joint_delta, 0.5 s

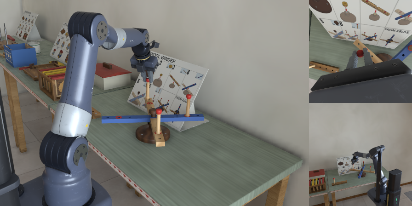R joints -17 29 69 0 58 2, 609 168 204, 41 12 -91, 27 -96 -1, 20. Torso joints 391. Base. Camera -358 -704 625, 70 60 -38, 66 -75 3

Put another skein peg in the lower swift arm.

R511503504503493490489 B500500500
